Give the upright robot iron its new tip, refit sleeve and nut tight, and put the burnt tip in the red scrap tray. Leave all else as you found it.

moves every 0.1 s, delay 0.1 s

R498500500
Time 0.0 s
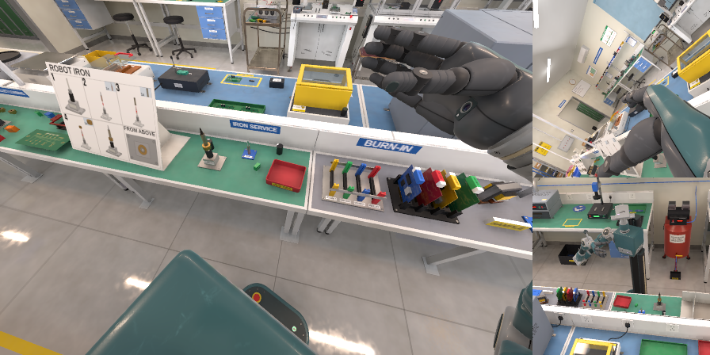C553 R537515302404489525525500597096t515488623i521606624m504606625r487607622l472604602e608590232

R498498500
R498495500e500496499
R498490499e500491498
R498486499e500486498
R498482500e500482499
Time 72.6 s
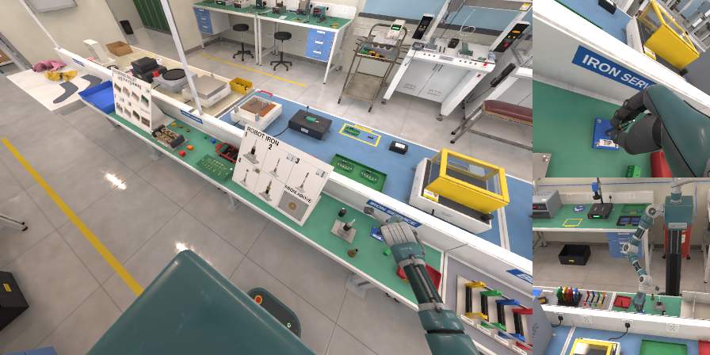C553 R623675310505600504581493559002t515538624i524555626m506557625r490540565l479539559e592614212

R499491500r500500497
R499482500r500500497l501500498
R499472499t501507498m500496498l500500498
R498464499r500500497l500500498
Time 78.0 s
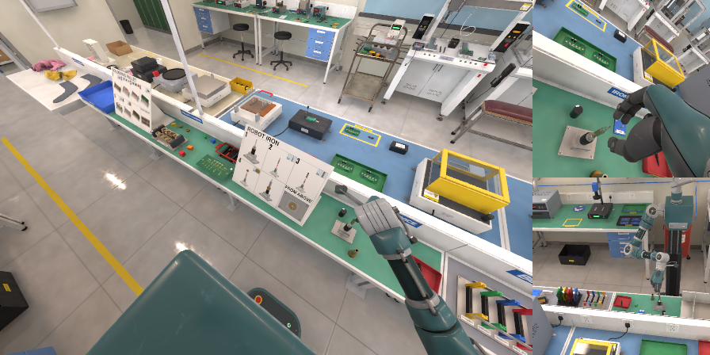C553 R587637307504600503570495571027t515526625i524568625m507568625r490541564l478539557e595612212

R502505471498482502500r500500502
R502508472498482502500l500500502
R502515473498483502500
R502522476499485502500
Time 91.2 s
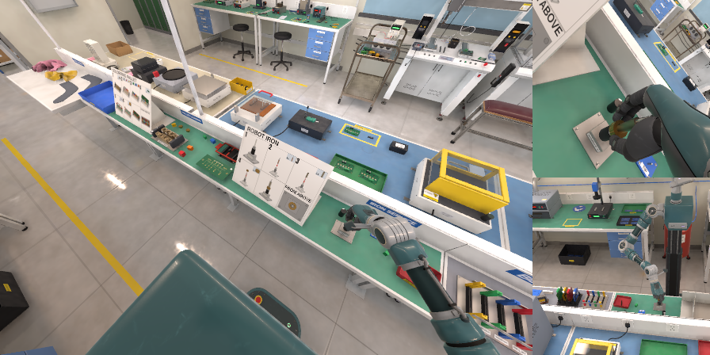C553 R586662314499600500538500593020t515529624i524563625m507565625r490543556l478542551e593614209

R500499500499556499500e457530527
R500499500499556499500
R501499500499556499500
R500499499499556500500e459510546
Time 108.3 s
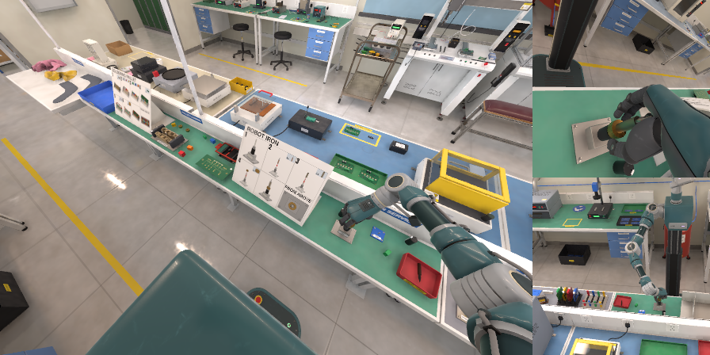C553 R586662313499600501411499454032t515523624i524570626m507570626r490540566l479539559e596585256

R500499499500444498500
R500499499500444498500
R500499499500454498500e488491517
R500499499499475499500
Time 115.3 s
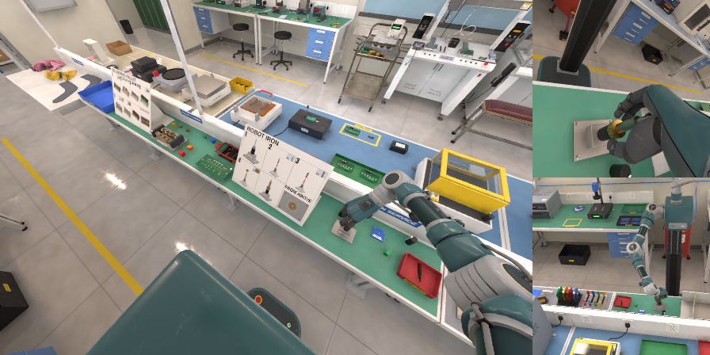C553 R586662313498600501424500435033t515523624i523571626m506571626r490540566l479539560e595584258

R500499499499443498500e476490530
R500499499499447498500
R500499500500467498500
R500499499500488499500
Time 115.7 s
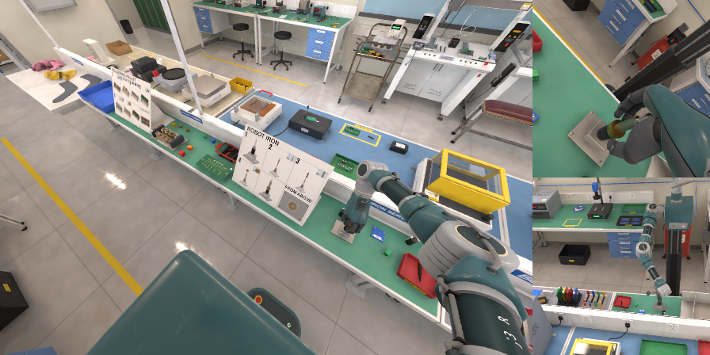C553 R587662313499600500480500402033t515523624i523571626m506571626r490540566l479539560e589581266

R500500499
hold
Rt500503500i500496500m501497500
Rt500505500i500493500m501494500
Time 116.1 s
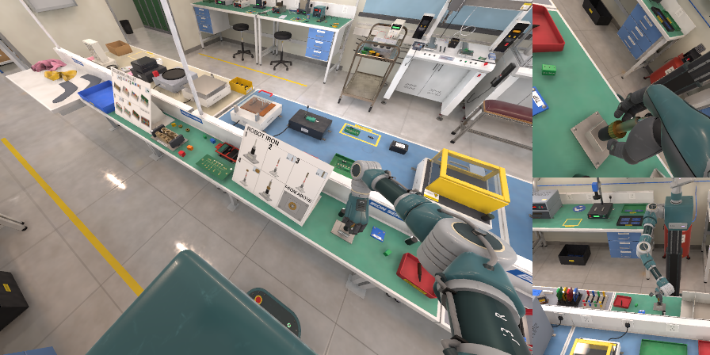C553 R587662313499600500484500401033t515523624i523571626m506571626r490540566l479539560e589581266

Rt500505500
Rt500505500i500495500m500494500
Rt500505500m500499500
Rt500506498i500495498m499497498
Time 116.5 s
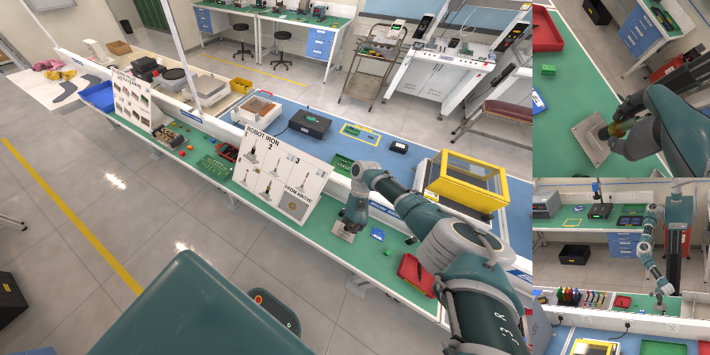C553 R587662313500600500484500401023t515527625i524564626m507565626r490540566l479539560e589581266

Rt501512496i499493497m499494497r500500497l500500497
Rt502518494i499490497m499491496
R499499499500503500500r500500497l501500497
R498499499500523500500r500500497l501501498
R498499499500544499500l501501498
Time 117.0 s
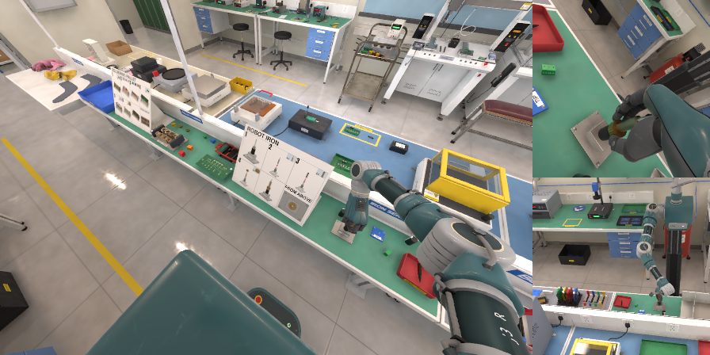C553 R587662313500600500471500404020t515529624i524563626m506564625r490540562l479540556e589582265

R499499499500554500500r500500497l500500498e514507482
R498500499500556500500r500501497l500500498
R498499499500556500500
R498499499500556500500r500501497l500501498e530507455
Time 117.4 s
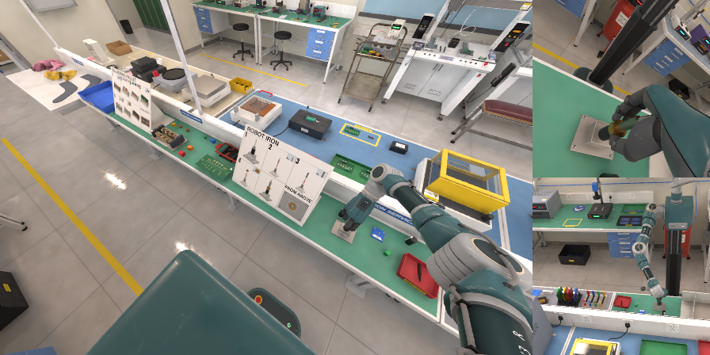C553 R587662313500600499416500446020t515529624i524563626m506564625r490541559l479540554e598586254

R498500499501557500500
R498500499501557500500
R498499499501556500500i498491497r500501499l500501498e522500448
R498500499500555500500
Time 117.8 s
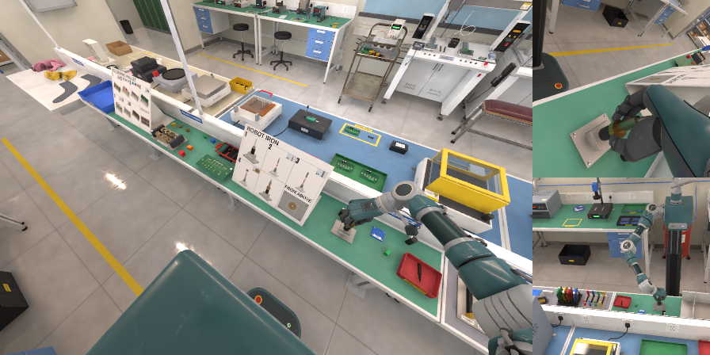C553 R587662314500600499407501537019t514529624i524563626m506564625r490541557l478541552e609587232

R498500499500548500500
R499500499501539500500
R498500499501534499500
R498500499500534499500e501504481
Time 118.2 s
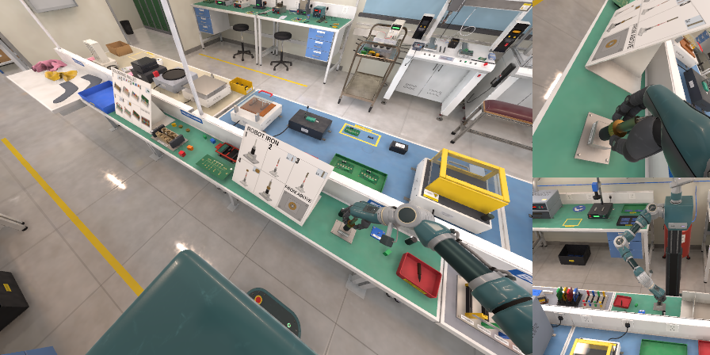C553 R587662314500600499441500581019t514529624i524563626m506564625r490542556l478542551e614584220

R497500499500534500500e493520479
R497499499501534500500e486532479
R497499500500537500500e476543481
R497499500500544500500e465551486
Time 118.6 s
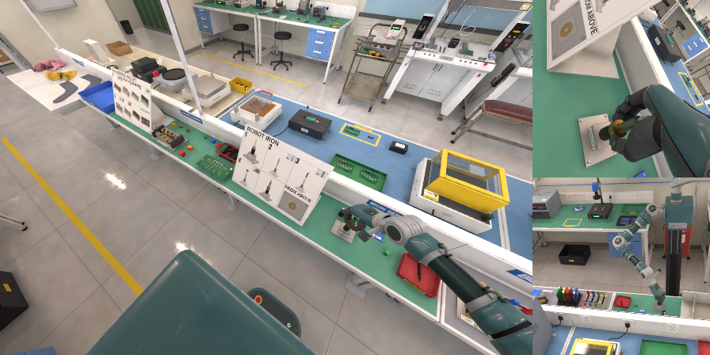C553 R587662313500600500487500599019t514529624i524563625m506564625r490542556l478542551e608597212

R498499500500551499500
R499499500500555499500
R499499501499557499500t504516495i498490496r500501499
R499499501499557500500
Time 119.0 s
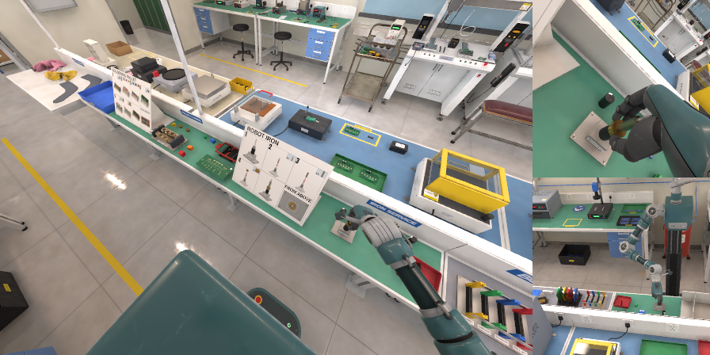C553 R587663313499600500558500582020t515529624i524563625m506564625r490542556l478542551e591615214

R499499500499557500500e457523539
R499498500499557499500
R498498500499550499500t502518495i498491497m501494498e468506543
R497498500499529499500
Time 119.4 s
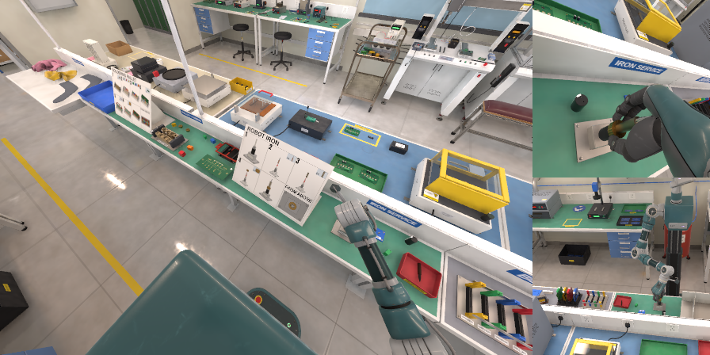C553 R587663313499600501599501512020t516528624i524562625m506563624r490543555l478542550e575622229

hold
R498498500499501500500
hold
Rt502512497i499494499m500496499
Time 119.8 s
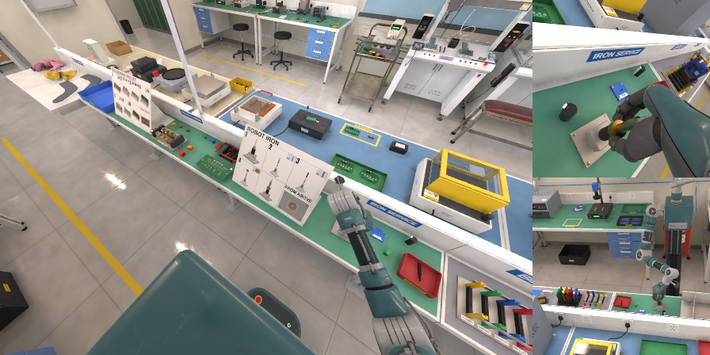C553 R587663313500600500600500496020t515528624i524563625m507564625r490543555l478542550e574622232

R498499500500499500500t500503500i500499500m500499500
R499499500500491500500t500499500i500501500m500501500
R499499501500471500500t500499500
R498499500500453500500t500498499i500502499m500502499e536489465
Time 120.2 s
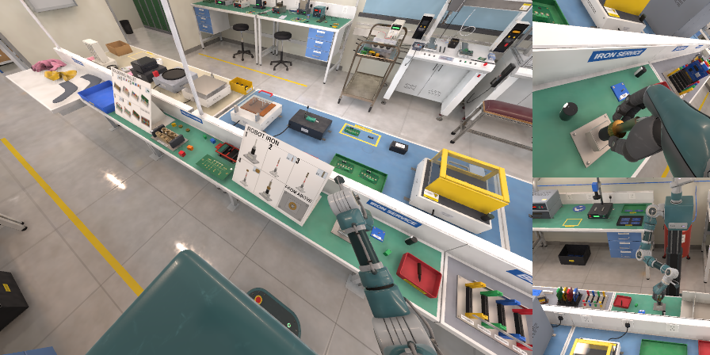C553 R587663313500600500600500507023t515526625i524564625m507565626r490543555l478542550e578621228

R498500499500445500500t500498500i500503500m500502500
R498500499501443500500t500496500i500504500m500504500e543476463
R497500499501443500500t500497500m500503500
R497499498501444500500t500499500i500503500m500503500r500498504l500498504
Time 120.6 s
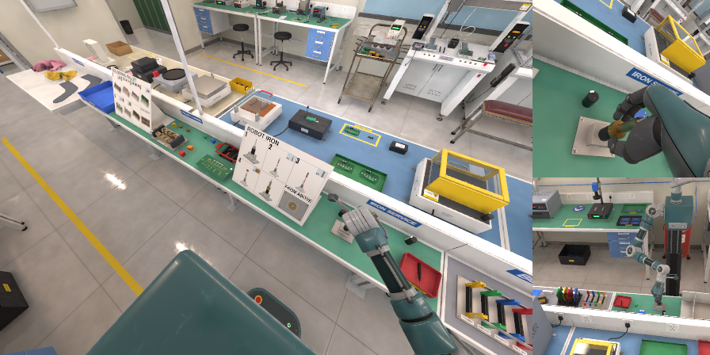C553 R587663314500600499564500576029t515523624i524567625m507568625r490543555l478542550e595612214

R497499499501446501500r500499503l500499503e537461488
R498500499500449501500r500498507l501498506e539452502
R499499499501456501500i500501500r500499504l501499503e535449513
R501499499501463501500l500500502e525457517
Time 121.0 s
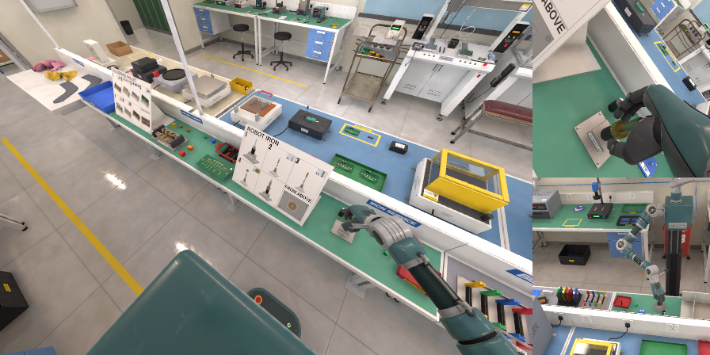C553 R586663314501600499493501600032t515523624i524570625m507570625r490541561l478540555e610594214

R502499499500467501500r500500502l500500502
R501499499500467500500
R499499500500466500500r500500502
R499499500500465501500r500500502l500500502
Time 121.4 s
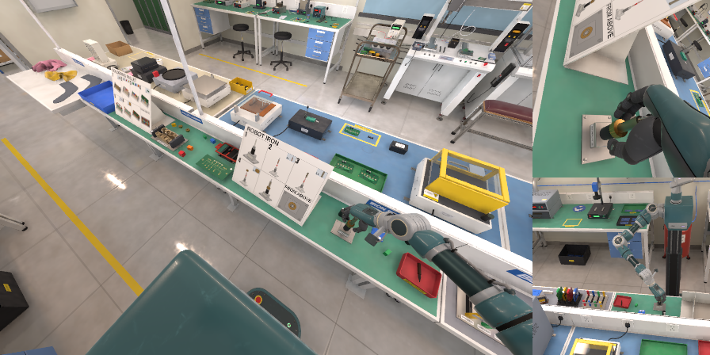C553 R587663313501600499446501584032t515523624i524570625m507570625r490540564l478539558e613587220

R499498500500460501500r500500502
R499499500501452500500
R498499501501446500500l501500501
R498499501500444500500e479496555
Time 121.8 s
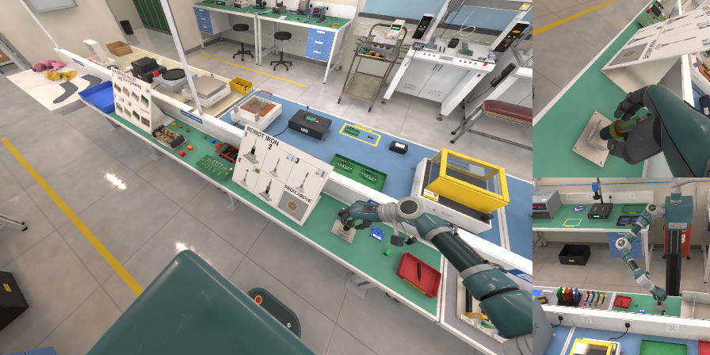C553 R587663313500600501406500535032t515523624i524570625m507570625r490540566l478540559e607589234

R499499500499443500500
R500499500500443499500
R499499499500443499500e470488551
R499499499499443498500
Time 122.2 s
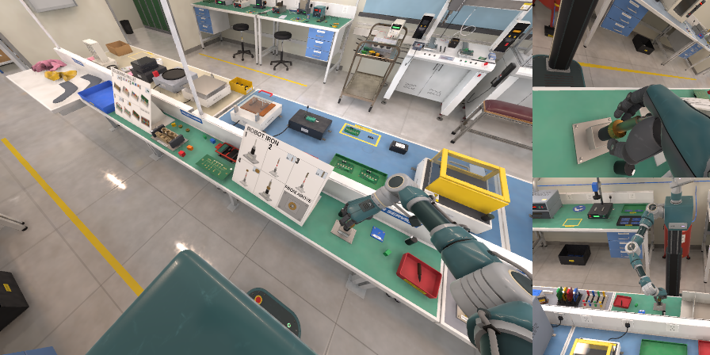C553 R586663313499600501416499445032t515523624i524570625m507570625r490540566l479539560e597585255

R500498500499444498500
R500499499499444499500e478491525
R501499499500454499500
R500499499500475498500
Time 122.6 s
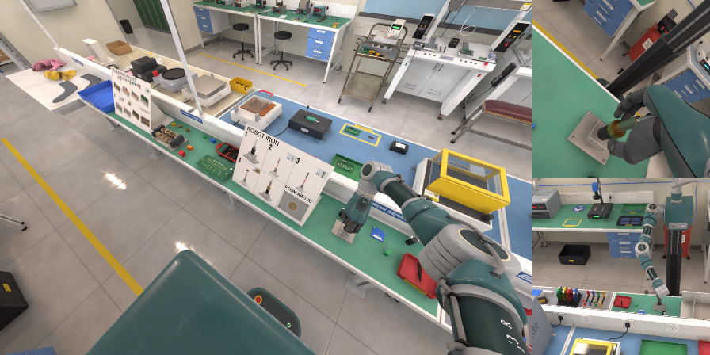C553 R587662313499600500478500402032t515523624i524570625m507570625r490540566l479539560e589581265

hold
hold
R499500500
hold
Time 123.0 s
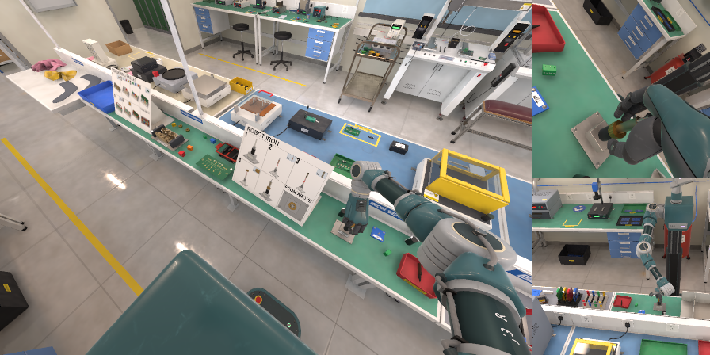C553 R587662313500600500485500401032t515523624i524570625m507570625r490540566l479539560e589581266

hold
Rt500505500i500496500m500495500
hold
Rm500495500
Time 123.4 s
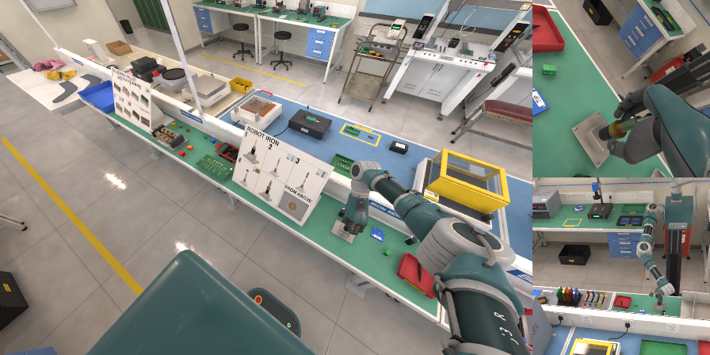C553 R587662313500600500484500401026t515526624i524567625m507567625r490540566l479539560e589581266

Rt500501500i500496500m500495500
Rt500499500m499500500
Ri500496501
Rt501508498i499499499m499496498l500500499
Rt501515496i499496498m500492497r500500497l500500497
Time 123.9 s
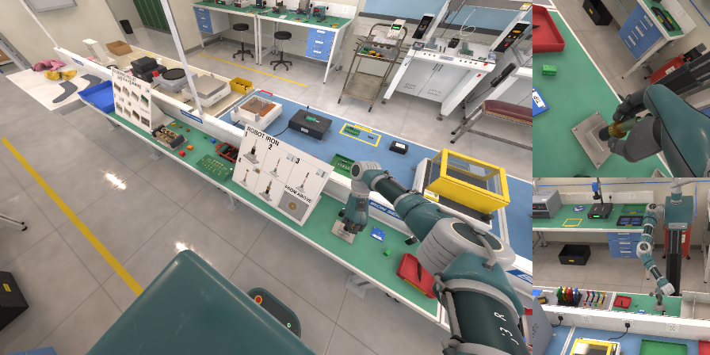C553 R587662313500600500484500401023t515527624i524564626m506566625r490540566l479539560e589581266

R498499499500510500500t501510497i499498498m500494498
R498499499500531500500t501511498i499496499m500494498r500500497
R498499499500548500500t501512497i499495499m500493498r500500497l501500498
R498499498500554500500t500513497m500492498l501501498e517506480
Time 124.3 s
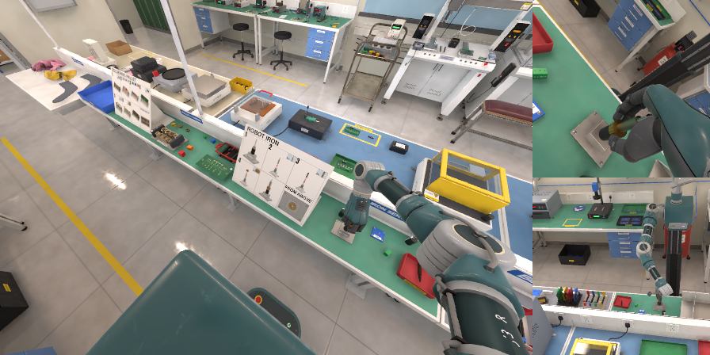C553 R587662313500600500456500410021t515529624i523564625m506565625r490540563l479539557e591583263

R498500498500554500500m500492497r500500497l501501498
R498500499500554500500t500514496i499494498m500491497r500500497l500500498
R497500499501555500500t501516495m499490496l500500498e530507455
R497499499501555500500t501519494i499493498m499489496r499501497l500500498
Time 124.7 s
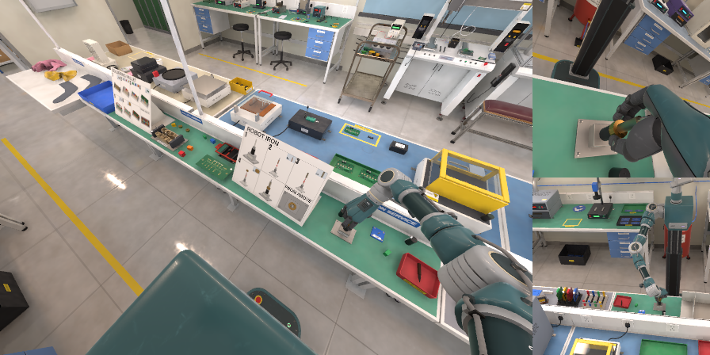C553 R587663313500600499405500470021t515529624i523563625m507565625r491540559l479540554e602586247

R498499500500555500500t502520494i499493498l500500498
R498500500500554500500l500501498
R498499500501551500500t501519494m500489495r500501499e516498457
R498500500501545500500t500517495i499494498m500490496l500501499
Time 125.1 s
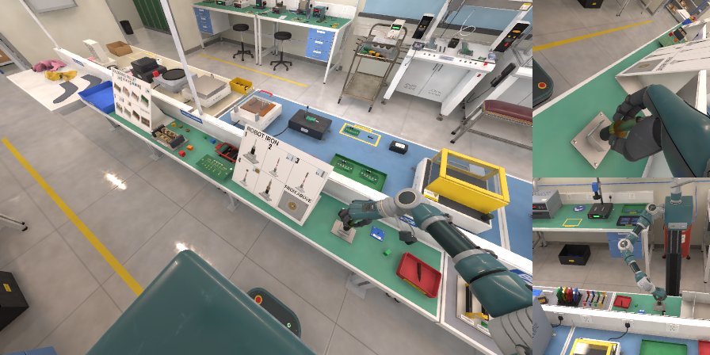C553 R587663313501600499412501547020t516529624i523563625m506565625r490541557l479541552e611586227

R499500500500539500500t501519494i499493498m500489495r500501499
R498500500500536500500t500516495i499495498m500490496r500501499
R498500500500535500500t500512497i499496499m500491497e500507481
R498499500500535501500i499497499e492523478
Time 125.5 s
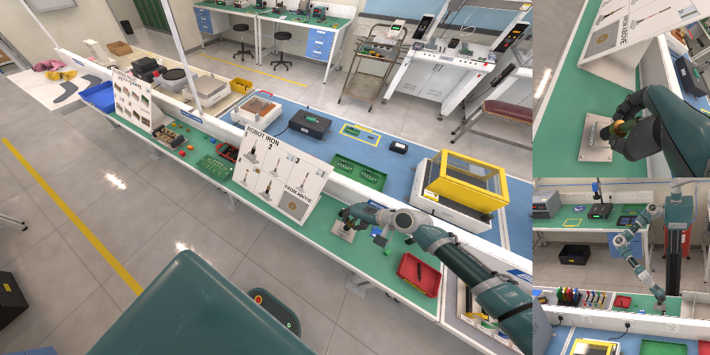C553 R587663313500600499457501591020t515529624i523563624m506565625r490542556l478542551e614586218

R497500500500536500500t501513496e483536478
R498500501500540500500t502516495i499495499m499490496e471547480
R499499501500545499500t503518494i499494498m499488495e465550486
R500499501500550499500t503519494
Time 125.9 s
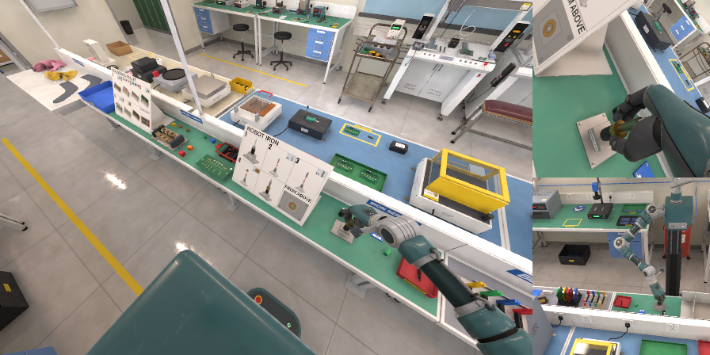C553 R586663314499600500514501599020t514529624i523563625m506565625r490542556l478542551e603604210

R500499501500553499500
R501499501500555499500
R501499500499556499500
R501499500499556499500e459521538
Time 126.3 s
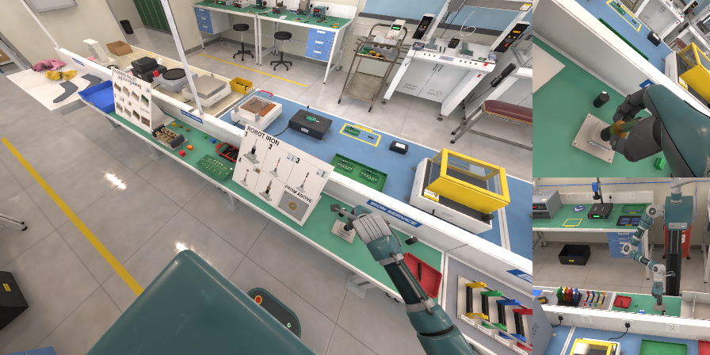C553 R587662314499600500580500560019t512529624i523563624m506565625r490542556l478542551e587618217

R500499500499554500500
R499499500499537499500t508519494
R499499499499516499500
Rt512519494
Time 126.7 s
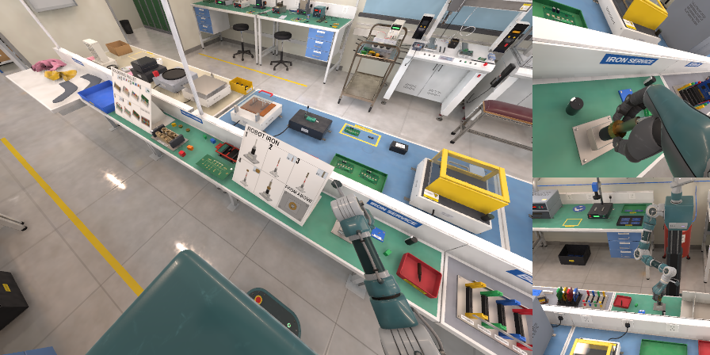C553 R587663313500600500600500510018t509530623i524563624m506563625r490542556l478542551e575623228

R498499501
Rt510517495m500493497
R498499502500498500500t504507499i499497500m500497499
Rt499500500i500499500m500501500
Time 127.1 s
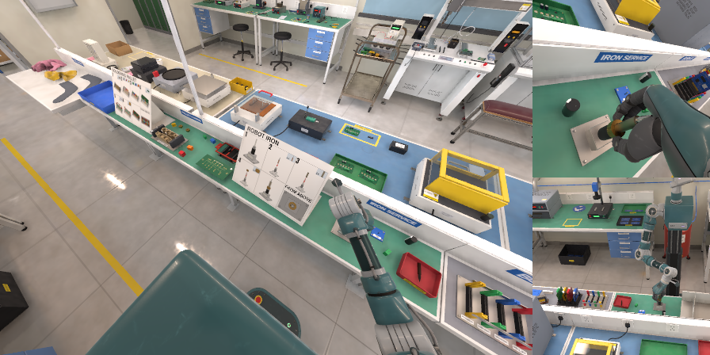C553 R587663313500600500600500509019t510529623i524564624m506562624r490542556l478542551e575623229

R498499502500498500500t500499500i500501500m500501500
Rt500499500i500502500m500502500
Rt501498500i500503500m500502500
R498498500t502495500i500505500m500505500
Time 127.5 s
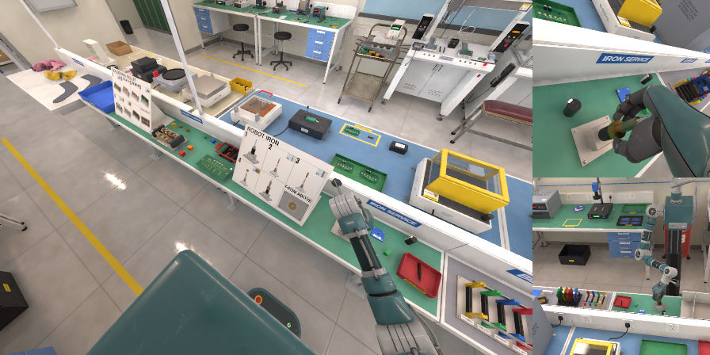C553 R587663314500600500599500511023t508527624i524565625m506565625r490542556l478542551e575623229

R499489500500495500500t505489500i500511500m500512500r500498503l501498503
R499477499500489500500t505490500m501513500r500498506l500498505
R499468499500485500500m501508500r500499505l500499504e520491494
R498464499500483500500t503498500i500503500r500500503l500500502e522488495
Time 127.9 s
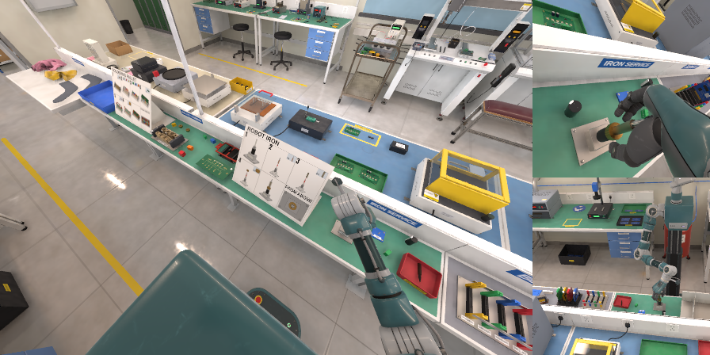C553 R587654314500600500597500525046t513516624i524576625m506578625r490540561l478540555e580620227

R498462499500482500500r500500502l500500502
R499462499500483500500t501500501r500500502
R502464495502484498500r500500502
R505467489506486495500r500500502l501500502
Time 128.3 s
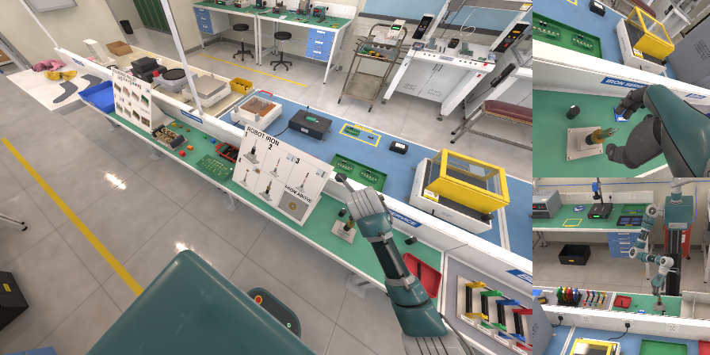C553 R587638313501600501588498548047t515516624i524577625m507578625r490541563l478540557e588616224

R509475483510490492500r500500502
R513483478512495490500r500500502
R514489477513498490500l500500501e514492456
R514491477514499490500e512490454
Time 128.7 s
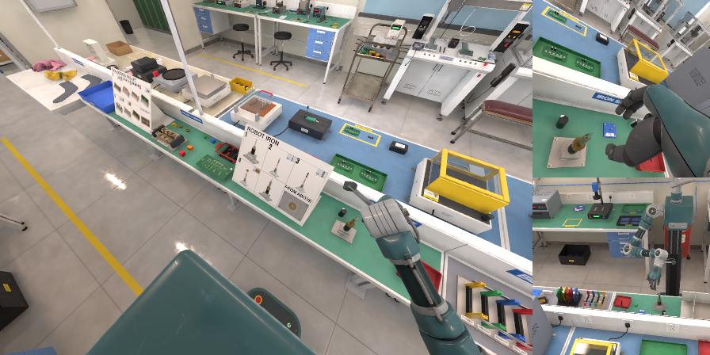C553 R592630307512598516581481555047t515516625i524578625m507578625r490541565l479540559e595612208

R514492477514499489500e509488453
R514492477514499489500
R514492478513499490500
R512493480512499491500
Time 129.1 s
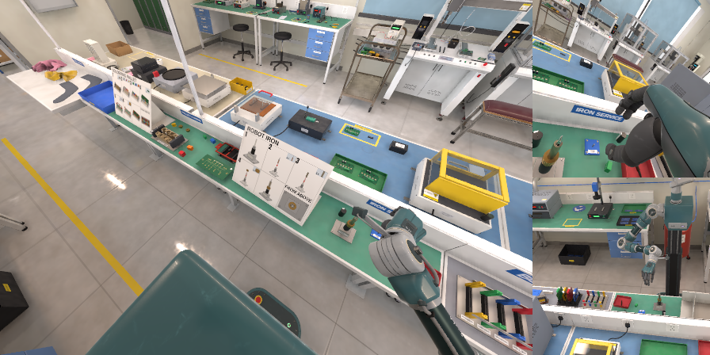C553 R600626298526590536575458551047t515516625i524578625m507578625r490541566l479539559e598607189

R507496487508500494500
R502498495503500497500
R499499500
hold
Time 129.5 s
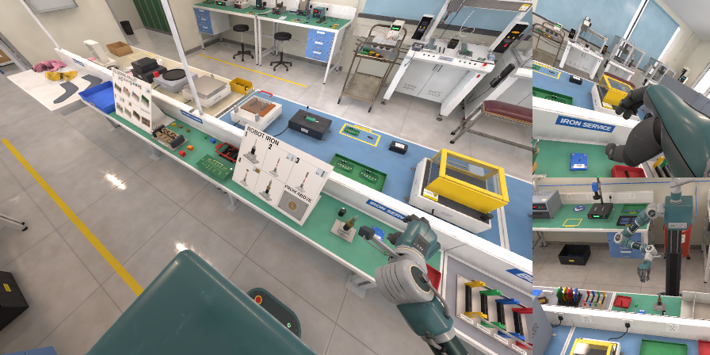C553 R603625294532584544571448547047t515516625i524578625m507578625r490541566l479539559e598604183

hold
hold
hold
hold
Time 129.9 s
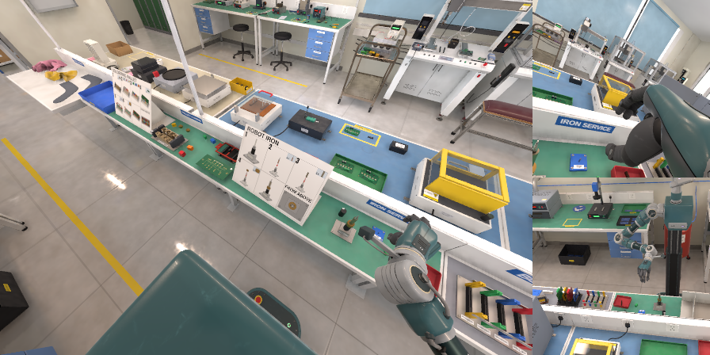C553 R603625294532584544571448547047t515516625i524578625m507578625r490541566l479539559e598604183

hold
hold
hold
hold
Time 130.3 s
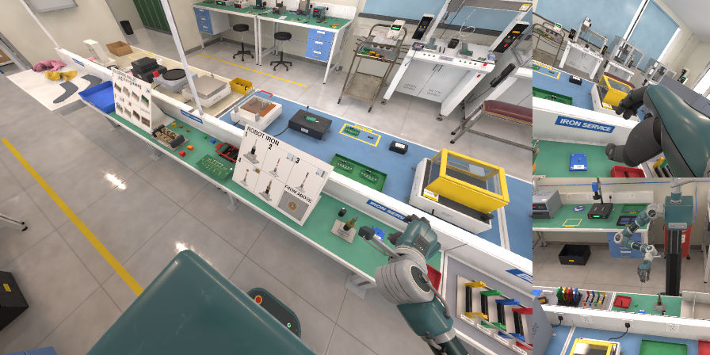C553 R603625294532584544571448547047t515516625i524578625m507578625r490541566l479539559e598604183

hold
hold
hold
hold
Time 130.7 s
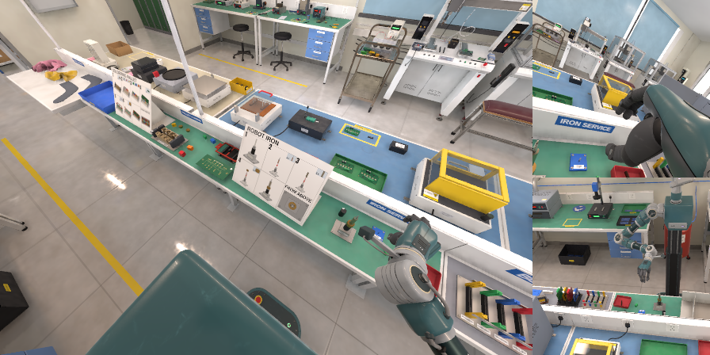C553 R603625294532584544571448547047t515516625i524578625m507578625r490541566l479539559e598604183

done
